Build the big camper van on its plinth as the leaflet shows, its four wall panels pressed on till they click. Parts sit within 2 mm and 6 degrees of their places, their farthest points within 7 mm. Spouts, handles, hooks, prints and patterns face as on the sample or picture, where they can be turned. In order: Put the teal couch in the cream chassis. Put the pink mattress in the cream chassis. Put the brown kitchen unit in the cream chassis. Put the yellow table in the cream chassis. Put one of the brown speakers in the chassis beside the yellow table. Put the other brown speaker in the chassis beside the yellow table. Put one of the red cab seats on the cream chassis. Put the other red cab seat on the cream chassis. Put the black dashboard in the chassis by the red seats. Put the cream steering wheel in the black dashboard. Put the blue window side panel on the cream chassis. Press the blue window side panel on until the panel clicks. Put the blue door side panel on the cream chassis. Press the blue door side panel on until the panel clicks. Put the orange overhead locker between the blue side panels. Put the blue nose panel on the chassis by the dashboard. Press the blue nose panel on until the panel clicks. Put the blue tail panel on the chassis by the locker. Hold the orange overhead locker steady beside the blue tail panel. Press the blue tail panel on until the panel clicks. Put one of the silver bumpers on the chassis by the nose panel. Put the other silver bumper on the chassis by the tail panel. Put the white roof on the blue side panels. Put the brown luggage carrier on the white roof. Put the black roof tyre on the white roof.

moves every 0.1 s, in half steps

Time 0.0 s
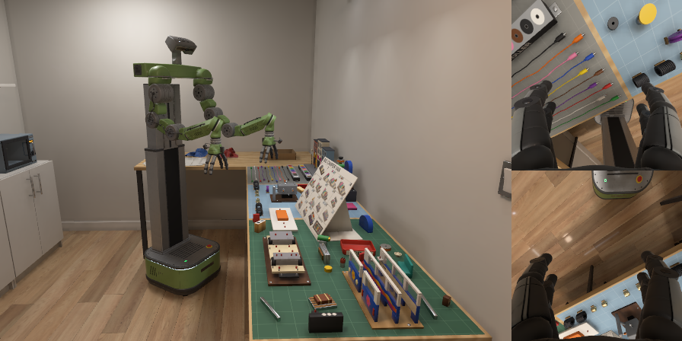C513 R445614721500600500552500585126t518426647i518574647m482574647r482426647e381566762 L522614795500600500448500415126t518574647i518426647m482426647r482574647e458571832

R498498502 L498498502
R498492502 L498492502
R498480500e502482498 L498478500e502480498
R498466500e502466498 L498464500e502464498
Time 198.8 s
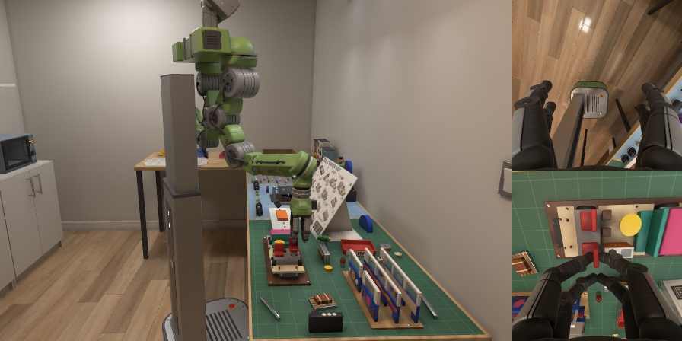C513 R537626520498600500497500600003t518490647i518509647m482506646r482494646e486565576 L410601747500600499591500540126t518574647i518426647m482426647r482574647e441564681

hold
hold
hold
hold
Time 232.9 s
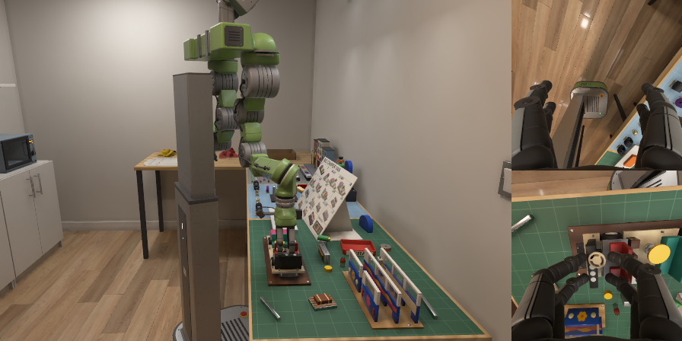C513 R524628507502600500500500600031t518478647i518524647m482522646r482479646e498565579 L425601729500600499591500542126t518574647i518426647m482426647r482574647e457564665

hold
hold
hold
hold
R502492500
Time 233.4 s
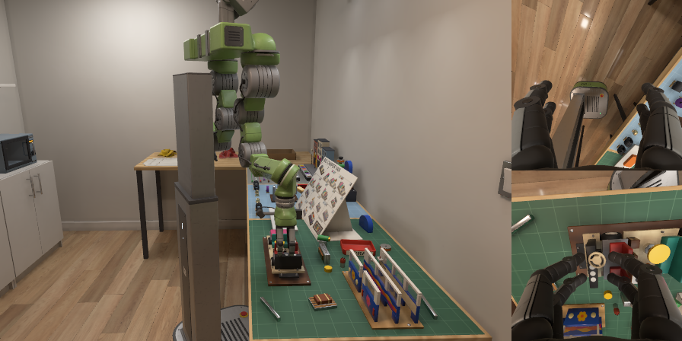C513 R524628507502600500500500600033t518476647i518525647m482524646r482476646e498565579 L425601729500600499591500542126t518574647i518426647m482426647r482574647e457564665

R502484502500498502500
R504480502500494502500
R504484502500494502500
R502490500502496502500
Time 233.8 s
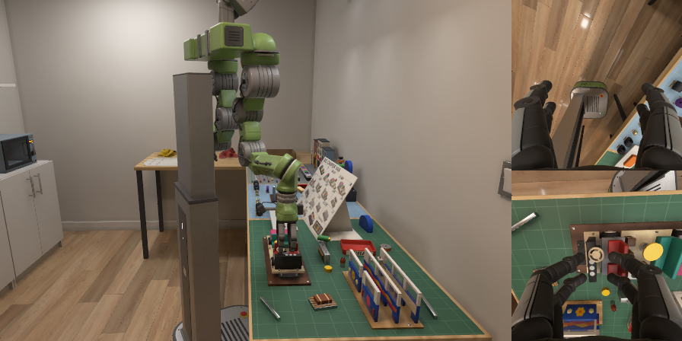C513 R525624508500600500497500600033t518476647i518525647m482524646r482476646e497564579 L425602729500600499591500542126t518574647i518426647m482426647r482574647e457564665

hold
hold
hold
Rt500505500i500494499m500496500r500505500
R500500500498500500500
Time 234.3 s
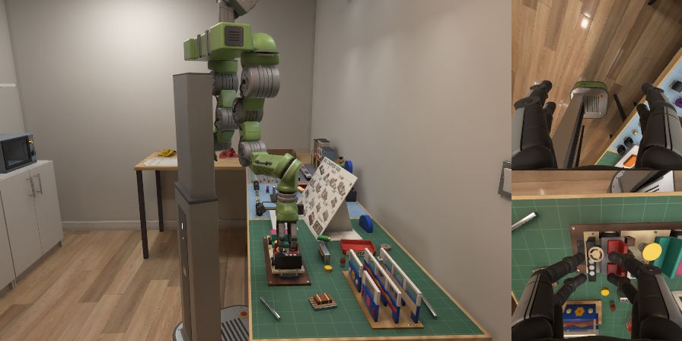C513 R525624507500600500497500600031t518477647i518524647m482523646r482476646e497564579 L425601729500600499591500542126t518574647i518426647m482426647r482574647e457564665

Rt500505500i500494500m500496500
R500502500t500505500i500495500m500496500r500505500
Rt500505500i500495500m500496500r500505500
R502502498t500505500i500495500m500496500
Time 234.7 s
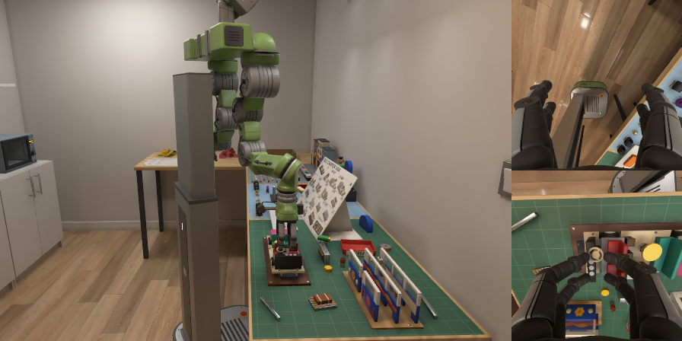C513 R525624508500600499497501600017t518484647i518517647m482518646r482483646e497564579 L425602729500600499591500542126t518574647i518426647m482426647r482574647e457564665

Rt500505500i500495500m500496500r500505500
Rt500505500i500495500m500496500r500505500
Rt500505500i500495500m500496500r500505500
Rt500505500i500495500m500496500r500505500
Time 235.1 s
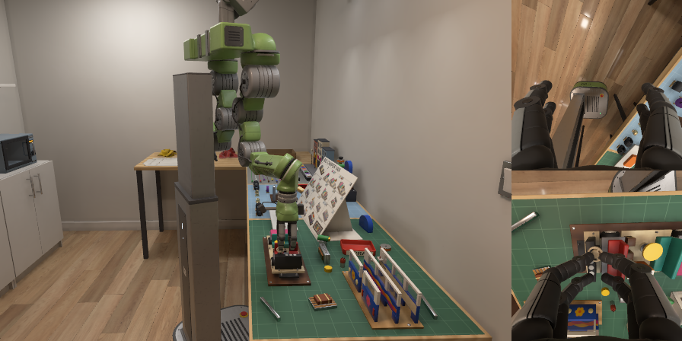C513 R525625507500600499497501600005t518490647i518511647m482514646r482488646e497564579 L425601729500600499591500542126t518574647i518426647m482426647r482574647e457564665

Rt500505500i500495500m500496500r500505500
Rt500505500i500501500m500496500r500505500
Rt500503500i500502500m500496500r500505500
Rm500496500
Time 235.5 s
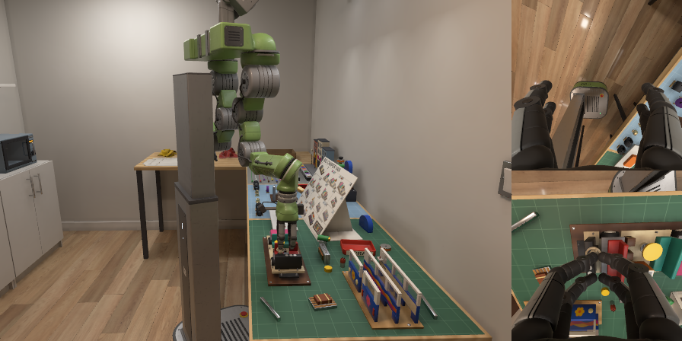C513 R525625508500600499497501600000t518495647i518510647m482509646r482494647e497564579 L425602729500600499591500542126t518574647i518426647m482426647r482574647e457564665

Rm500496500
R498504498t500501499i500498499m500499499r500502499
R498504498502502502500t500505498i500492497m500494497r500507497
R500504498t500508496i500487495m500489495r500512494
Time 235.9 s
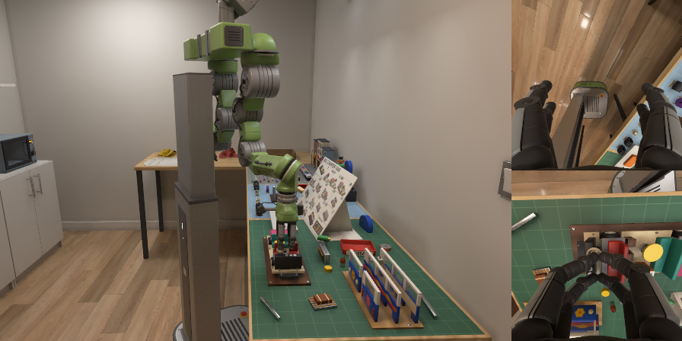C513 R525625507500600500497500600000t518497646i518510646m482508646r482495647e497564579 L425602729500600499591500542126t518574647i518426647m482426647r482574647e457564665

R500506498t500509496i500486494m500487494r500514493
hold
R500506498
hold
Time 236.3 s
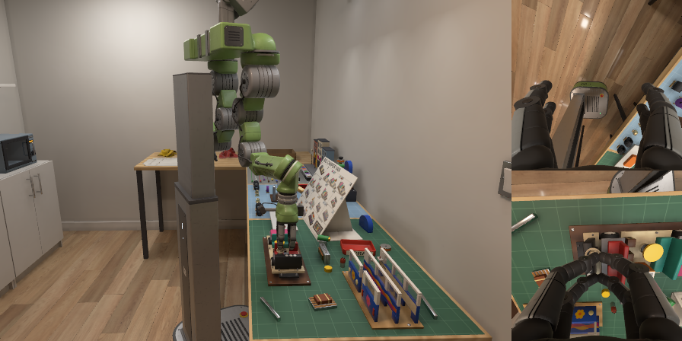C513 R525626507499600500498500600000t518498646i518509646m482507646r482496646e497564578 L425602729500600499591500542126t518574647i518426647m482426647r482574647e457564665

R500506498
hold
R500506498
hold
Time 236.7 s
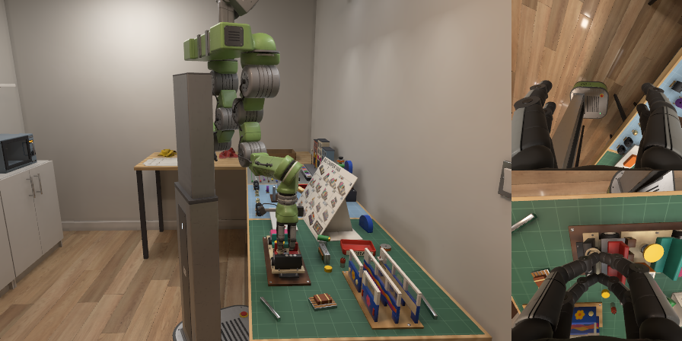C513 R525626508499600500498500600000t518498646i518510646m482507646r482496646e497564578 L425602729500600499591500542126t518574647i518426647m482426647r482574647e457564665

R502508496
hold
hold
R500492496r500512494
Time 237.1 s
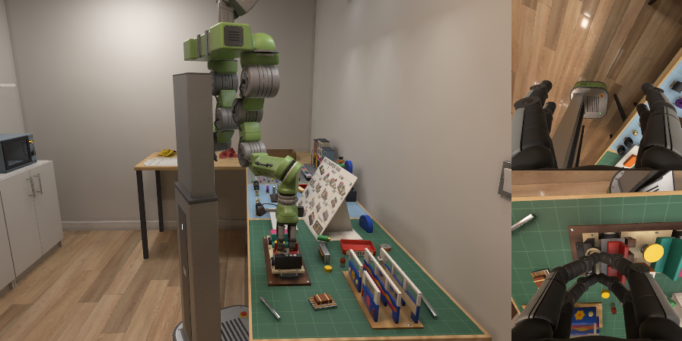C513 R525626508499600500498500600000t518499646i518510646m482507646r482496646e497564578 L425602730500600499591500542126t518574647i518426647m482426647r482574647e457564665

R500476496t500499499i500493497m500495497r500505497
R502472496t500486501i500507500m500509500r500490500
R502476498t500478501i500516501m500518501r500480501
R500486500t500480501i500517501m500518501r500480501
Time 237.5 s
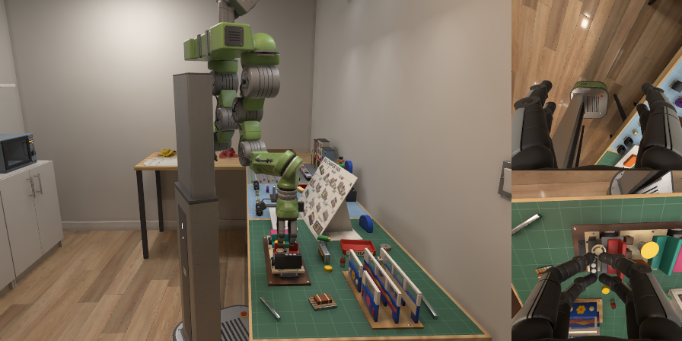C513 R525621507499600500498500600013t518486647i518514646m482514646r482488646e497563578 L425601729500600499591500542126t518574647i518426647m482426647r482574647e457564665

hold
hold
hold
hold
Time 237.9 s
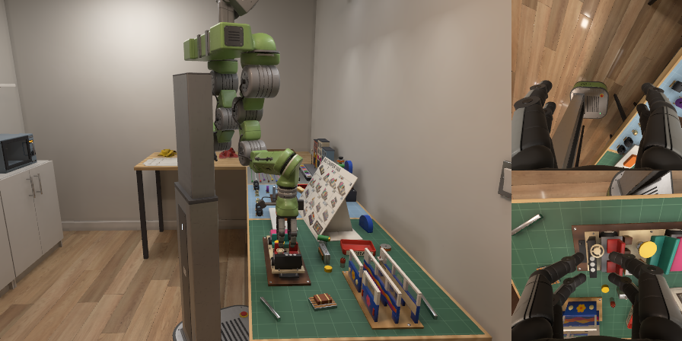C513 R525621507499600500498500600036t518474647i518526647m482526646r482475647e497563578 L425602729500600499591500542126t518574647i518426647m482426647r482574647e457564665

R512494497500504500500t500504500i500497500m500497500r500503500
R530486496500510500500t500505500i500495500m500495500r500505500
R564486492500526500500r500504500
R591492488500544500500t500504499i500494499m500495499r500506499
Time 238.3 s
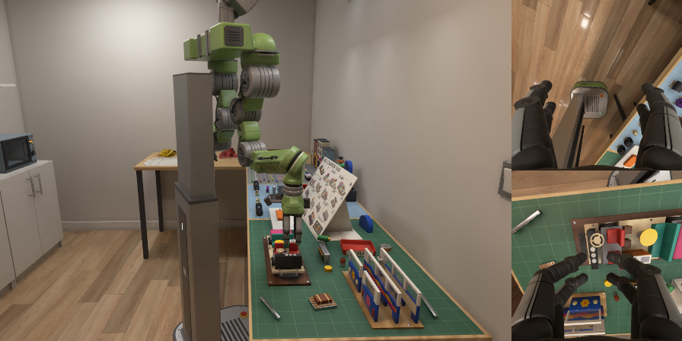C513 R532618507499600500507500600027t518479647i518522647m482522646r482478647e497564574 L425602729500600499591500542126t518574647i518426647m482426647r482574647e457564665

R607496486500556500500t500501500i500499500m500499500r500501500
R609498485500562498500
R605498486500566498500t500499500
R601496488500566498500
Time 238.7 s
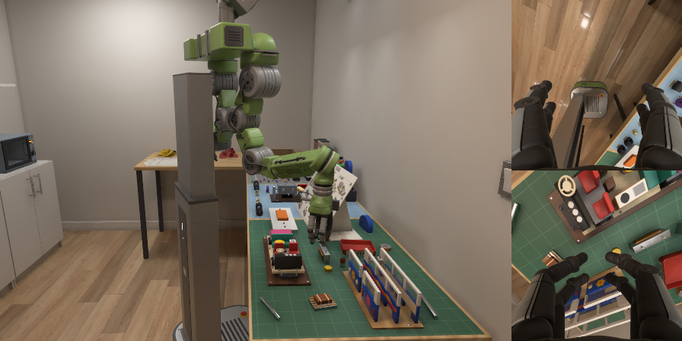C513 R554618504499600500550501587025t518480647i518521646m482521646r482480647e505568560 L425601729500600499591500542126t518574647i518426647m482426647r482574647e457564665

R597494488500566498500
R596496490500564498500
R597496488500564498500
R599496488500566498500
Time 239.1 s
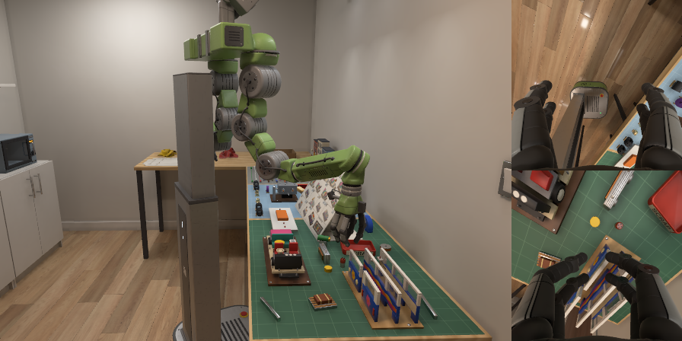C513 R576617502499600500584501554026t518479646i518521647m482521646r482480647e518569549 L425601729500600499591500542126t518574647i518426647m482426647r482574647e457564665

R605496486500564498500
R607496486500560498500
R599498488500552498500
R581502489500538498500
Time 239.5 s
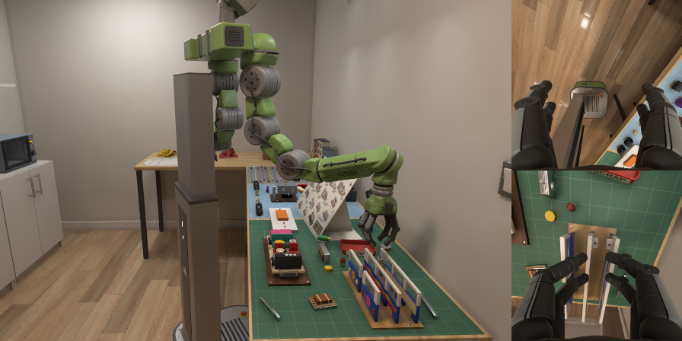C513 R598617499498600501599501513026t518479646i518521647m482521646r482480647e535566540 L425601729500600499591500542126t518574647i518426647m482426647r482574647e457564665

R548512493498522498500
R516518497
R498514500
hold
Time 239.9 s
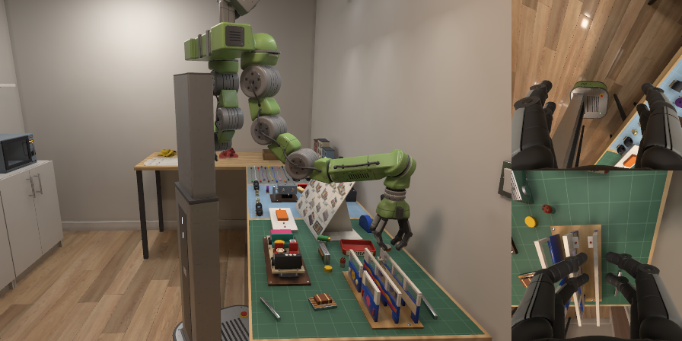C513 R605620498499600500600501503026t518479646i518521647m482521646r482480647e540565538 L425601729500600499591500542126t518574647i518426647m482426647r482574647e457564665

hold
hold
hold
hold
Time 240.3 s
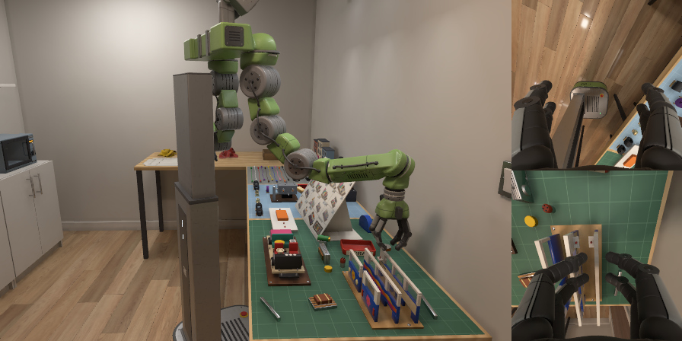C513 R605620498499600500600501503026t518479646i518521647m482521646r482480647e540565539 L425601729500600499591500542126t518574647i518426647m482426647r482574647e457564665

R496520500
R494538500502500498500
R494540500
R498532500
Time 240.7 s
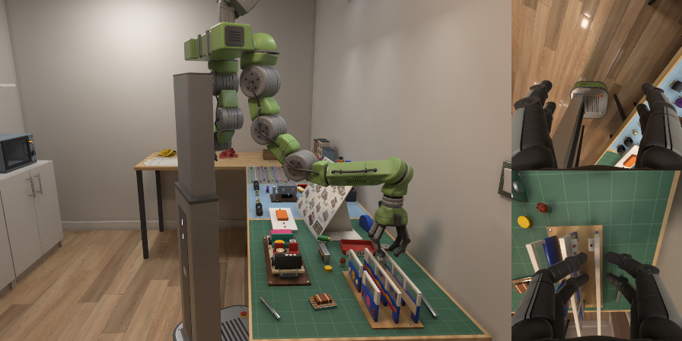C513 R604626498500600501600500503026t518479646i518521647m482521646r482480647e539566539 L425601729500600499591500542126t518574647i518426647m482426647r482574647e457564665

R498518500
hold
hold
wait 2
R498498500
